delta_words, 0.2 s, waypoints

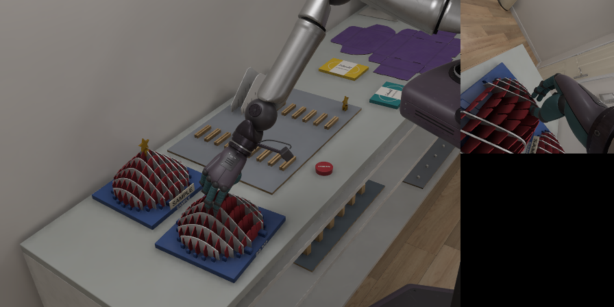R -93 868 1041, -36 93 10, -48 -9 -87, 17, tips 15 31 124, 24 63 126, 6 63 126, -10 40 64, -21 39 59. Base. Camera 997, -4 57 82, 100 7 0

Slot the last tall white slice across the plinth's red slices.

R up 9 open 1t500500500i500501500m500500500r500500501l500500501 B500500500
